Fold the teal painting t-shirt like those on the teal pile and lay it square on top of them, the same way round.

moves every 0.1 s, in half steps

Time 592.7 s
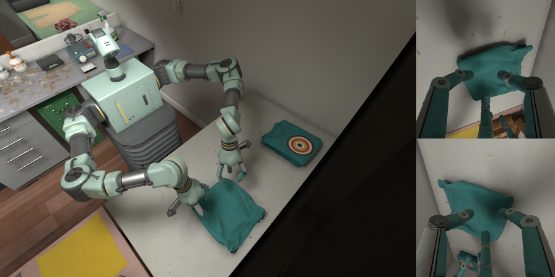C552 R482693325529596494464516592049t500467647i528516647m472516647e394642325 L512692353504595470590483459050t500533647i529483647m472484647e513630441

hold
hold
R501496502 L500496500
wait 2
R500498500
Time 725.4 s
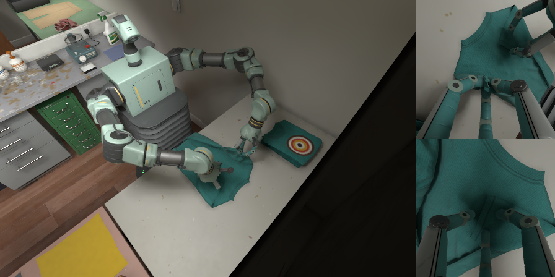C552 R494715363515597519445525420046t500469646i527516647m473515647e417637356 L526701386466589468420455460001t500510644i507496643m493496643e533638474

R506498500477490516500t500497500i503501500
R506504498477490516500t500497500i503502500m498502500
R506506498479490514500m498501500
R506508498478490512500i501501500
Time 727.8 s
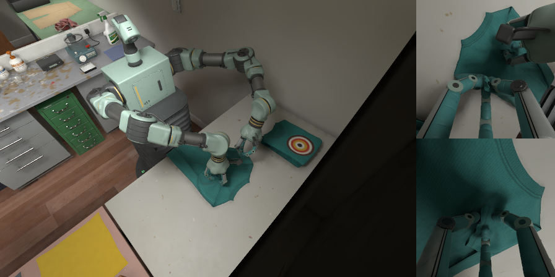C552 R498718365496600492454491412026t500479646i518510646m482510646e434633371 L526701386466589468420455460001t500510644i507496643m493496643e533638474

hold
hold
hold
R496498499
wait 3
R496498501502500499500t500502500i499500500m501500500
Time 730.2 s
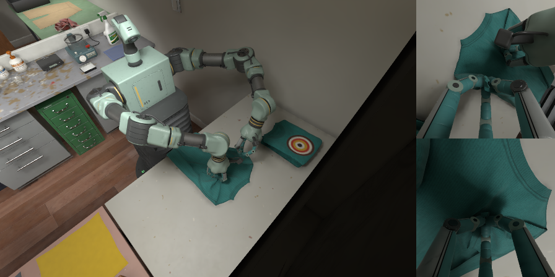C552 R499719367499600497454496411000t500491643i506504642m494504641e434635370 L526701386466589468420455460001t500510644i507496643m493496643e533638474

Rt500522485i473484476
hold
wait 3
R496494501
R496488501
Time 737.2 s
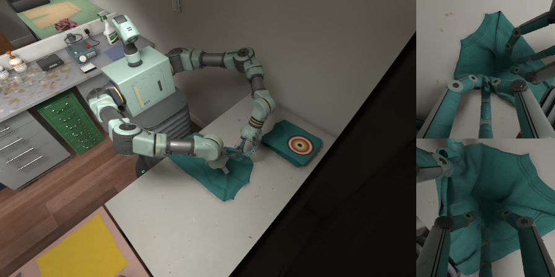C552 R502706376517595528451532419034t500475647i522513647m479512647e423635361 L526701386466589468420455460001t500510644i507496643m493496643e533638474

R474470474496510501500i502501500 L488496495501502498500
R473470470497510503500t500497500i503501500m498502500 L480496489503504495500
R470472466499510502500i502501500 L471496483504506493500
R468474463499510502500t500498500i503501500m498501500 L465496478504508491500e479486460
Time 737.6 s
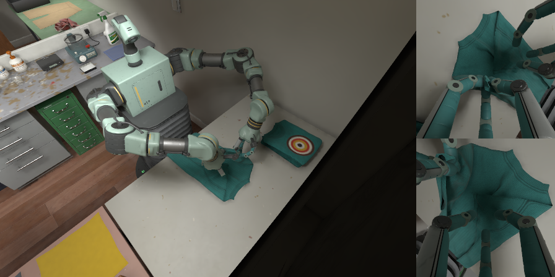C552 R498702371517595525446530422040t500472647i524514647m476514647e419631359 L524701384467590470418457461001t500510644i507496643m493496643e532637471

R464476458498510501500i502501500 L462498475504510491500
R464478456496510501500t500498500i502501500m497501500 L460500473505512488500
R463480454497512503500 L458504474507512488500
R463480452497512503500t500497500i502502500m497501500 L456506472507512486500
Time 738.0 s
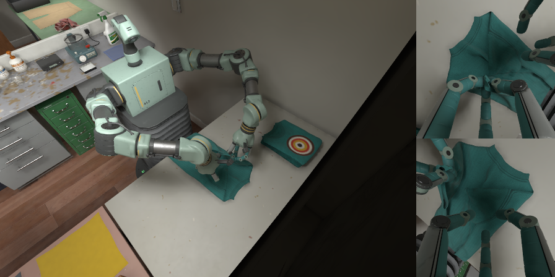C552 R493698363518596522441529425045t500470647i526515647m474515647e413628356 L518701380471592475414464465001t500509644i507496643m493496643e528635464

R462484450499510502500i502501500 L454510473507512486500
R462486448498510501500t500497500i502502500m498501500 L454514473507512486500
R461490446498508501500 L454516475507514486500
R462490448497510503500t500498500i502501500m498501500 L457520476505514486500
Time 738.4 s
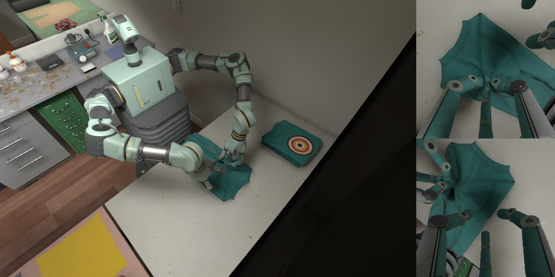C552 R487696354518596520436527428050t500467647i528517647m471516647e407627354 L511704375477595481409472470001t500509644i507496643m493496643e523633456

R462492450497508503500 L459522480505514486500
R464494451499508502500t500498500i502501500m498501500 L464524481505512488500
R465496453498508501500 L467524484505510488500
R468498457m499501500 L469522485506510490500
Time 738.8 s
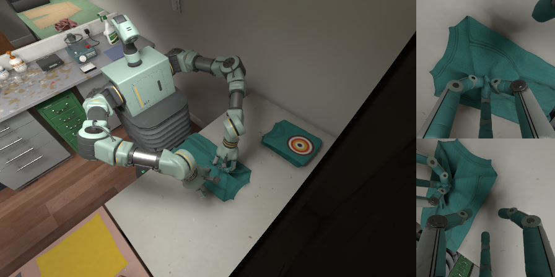C552 R481695345518597518432526431054t500465647i530518647m469517647e402627352 L505708371483597486405480477001t500509644i507496643m493496643e517634449

R471498460498506501500 L472522489504508491500
R475498467 L477518492504508493500
R482498480499504502500
L494504502501502498500
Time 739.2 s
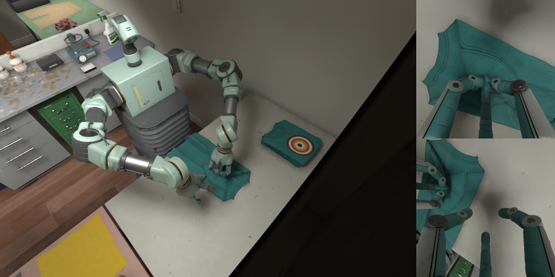C552 R476695338518597517430525433055t500464647i531518647m469518647e399627350 L501712369487599489403485481001t500509644i507496643m493496643e513635444

R498496501
hold
hold
hold
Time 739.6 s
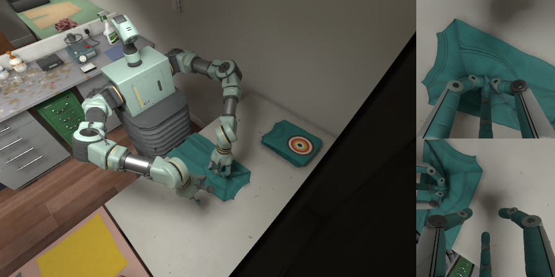C552 R476695338518597517430524433055t500464647i531518647m469518647e399627351 L501712369488599489403486481001t500509644i507496643m493496643e513635444

hold
hold
R502498506
L501498504
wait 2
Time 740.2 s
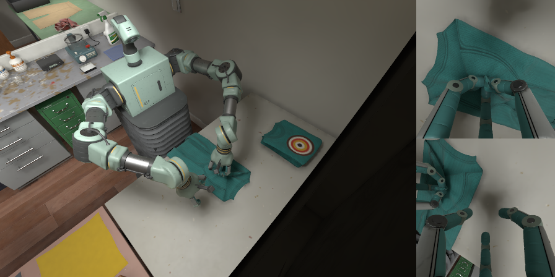C552 R476695338518597517430524433055t500464647i531518647m469518647e399627351 L501712369488599489403486481001t500509644i507496643m493496643e513635444

hold
R492498502499500498500 L494500502499502498500
R485498500t500501500i499500500m501500500 L490504501
R479498499501500498500 L485510500501504498500
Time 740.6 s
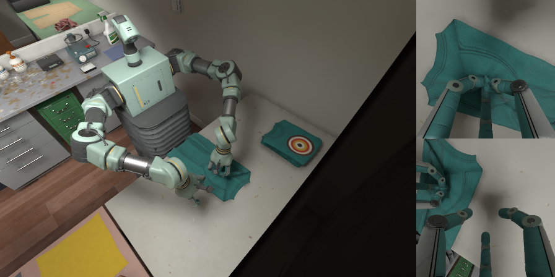C552 R475695338518597517430525433055t500465647i530518647m469518647e398627350 L500713369488599489403486482001t500509644i507496643m493496643e513635444

R477498500t500502499i498499499m502499499 L483512498503504497500
R478498502t500501500i499499500m501499500 L485514498503504495500
R480498501501500498500t500501500i499499500 L487510497501504496500
R480498503m501499500 L492504500
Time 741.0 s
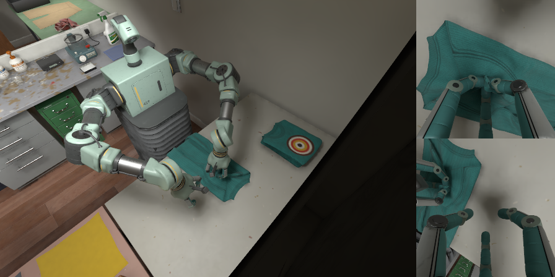C552 R471696337519596518430526434052t500466647i529517647m470517647e394627349 L498715368490599491402489484001t500509644i507496643m493496643e511636442

R481498505501500498500t500501500i499499500 Lt500478485i472515476m528516476
R481498507e489496499 Lt500479486i474514478m526515478
R481498507502500499500t500501500i499499500 L499494504500500500500t500482489i477513482m524513482
R482498509t500501500m501499500 L499492504t500486492i482510487m518510487
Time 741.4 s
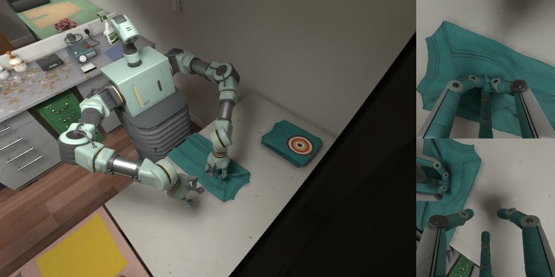C552 R468696338520596519430528434050t500467647i528516647m471517647e390626348 L497715368490599491402489484002t500510644i507496643m492496643e511636441

R482498511501500498500m501500500 Lt500488494i484508490m516509490
R482498511501500498500t500504499i495497499m505497499 L501494502t500492496i489506494m511506494
R482498511t500502500i499499500m502499500 L501494502t500502500i500499500m500499500
R485498512501500498500t500504499i495497499m504498499 Lt500508502i508495503m493495503
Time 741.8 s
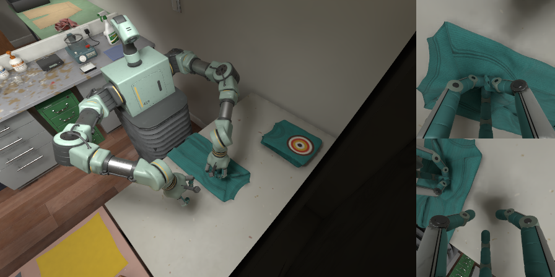C552 R465696339521596520431529434044t500470646i526515646m474515646e386626347 L497714368490599491402489484004t500512644i508496644m492496644e511636441

R486498516t500499500i499500500m500500501 L499494504t500509502i509494503m491494503
R486498516501500498500t500500501i501501500 L499494504t500510502i511493503m489493503
R484498519502500499500t500500501i500501500m500500501 L500492506t500505501i506496501m494496501
R484498519502500499500i501501500 L502486508501496502500
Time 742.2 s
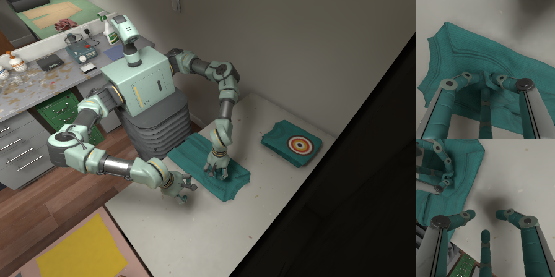C552 R463696342522595521431530434043t500470647i525515646m474515647e383626347 L497714368490599491402489484027t500522647i518490647m482489647e511635441

R484498519502500499500t500502499i499499500m502499499 L505480511499492504500
R485498521501500498500t500501499i500499500m501500499 L507472517500488506500
R487498522501500498500m502499499 L508468521498486507500
R488498524m500500501 L507466525498486507500
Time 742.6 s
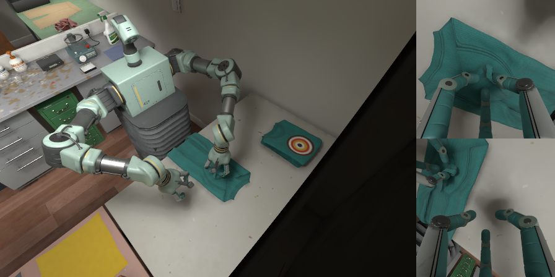C552 R460696345523595522431532435041t500472646i525514646m476514646e379626346 L498709370488599490404486478027t500522647i519489646m482489647e513633444

R488496524502500499500t500499500m499500500 L508464529498484507500
R488498526501500498500t500503499i495497498m504497498 L507464535498482509500
R486498526t500502501i498499501m501499500 L508464539499480511500
R486498526501500498500t500504499i494497498m507496498 L508466546499480511500
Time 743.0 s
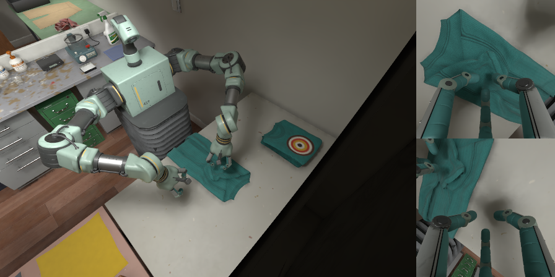C552 R458697348524594522431533435036t500473646i523513646m478513646e376626346 L500704376484598487407480468027t500522647i519489646m482489647e517629451

R487496528t500501501i500501501m500501501 L507468552499480511500
R489498530502500499500t500503499i495498499m504498499 L507470558499478511500e532478558
R490498532502500499500t500498501i502501501m498501501 L507472564499478511500t500501500i501500500m499500500
R490498532t500500501 L504476569499478511500
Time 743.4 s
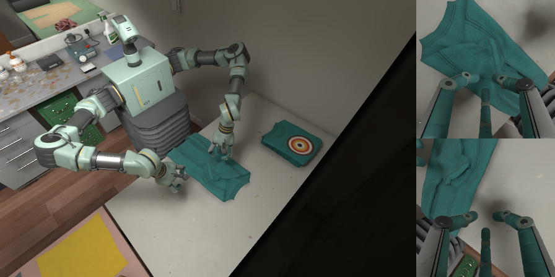C552 R456697353525594523432534435032t500474646i520512646m480512646e373626346 L501699385480597484414475456028t500522647i519489646m481489647e523625461

R490498534501500498500t500499501i501500501m499501501 L502480572499478511500
R491498536501500498500t500501500i501500501m499500501 L501484574499478511500
R491498536 L501486576499478511500i500499500
R491496537501500498500t500501500i499500500m501500500 L501490576498480509500
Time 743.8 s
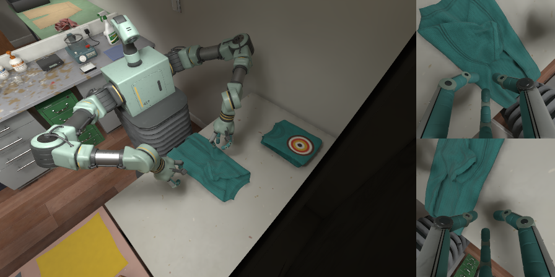C552 R455697359526594524432535436034t500475647i522512647m478512647e371626346 L501697397476595480422469446029t500523647i519489646m481489647e529623475

R491496537t500501500m501499500 L501492574498482509500
R492498539503500497500t500504499i494497498m506497498 L500496570498484509500
R492498539t500501500i499499500m501500500 L499498566498486509500
R492498541t500504498i495497498m504498498e501494502 L497500561500486506500
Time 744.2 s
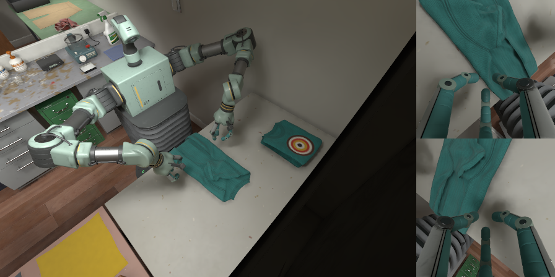C552 R454697365527593525433537436028t500477646i519511646m481511646e369626346 L501696409474593476429464439029t500523647i519488646m481489647e533624488

R492498539502500499500t500500501i501501501m498501501 L497500552500488506500
R493498529 L497498536
R496498516t500499501m498501501
L500498506
